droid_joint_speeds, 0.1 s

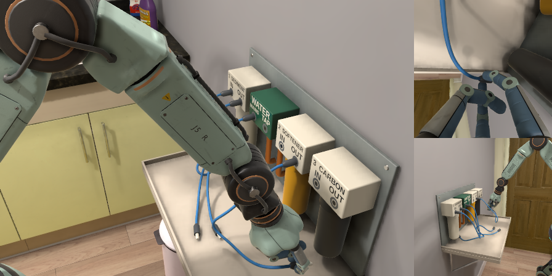R joints 5 26 112 -2 12 5, 541 -52 929, 39 -5 -92, 91 -13 40, 19, tips 0 28 102, 12 1 148, -12 6 149. Torso joints 285. Camera 270 -487 1564, 20 79 -58, 97 -26 -2

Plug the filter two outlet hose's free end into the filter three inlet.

[0.18, -0.26, 0.07, 1.33, 0.24, -2.03, 0.97, 0.000, 0.000, 0.000, 0.000, 0.000, 0.000, 0.000, 0.000, 0.000, 0.000]
